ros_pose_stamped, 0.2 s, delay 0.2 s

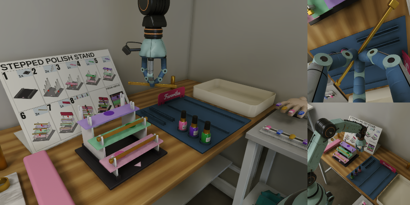R 499 33 187, 1 0 -100, 73 -69 0, 0, tips 0 -10 145, 5 5 144, -5 5 144. Base. Camera -47 385 393, 77 -50 -40, -54 -84 1
pose: {position: {x: 0.4995, y: 0.0325, z: 0.1874}, orientation: {x: 0.919, y: 0.395, z: 0.003, w: 0.001}}
gripper: {position: 0.0000}
thumb: {thumb_x: 0.0000, thumb_y: -0.0098, thumb_z: 0.1455}
index: {index_x: 0.0052, index_y: 0.0047, index_z: 0.1440}
middle: {middle_x: -0.0055, middle_y: 0.0047, middle_z: 0.1438}
base: {forward: 0.0000, left: 0.0000, turn_left: 0.000}

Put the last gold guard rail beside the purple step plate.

pose: {position: {x: 0.4703, y: 0.1238, z: 0.1875}, orientation: {x: 0.803, y: 0.595, z: 0.001, w: 0.000}}
gripper: {position: 0.0103}
thumb: {thumb_x: 0.0000, thumb_y: 0.0081, thumb_z: 0.1347}
index: {index_x: -0.0138, index_y: -0.0082, index_z: 0.1286}
middle: {middle_x: 0.0136, middle_y: -0.0082, middle_z: 0.1285}
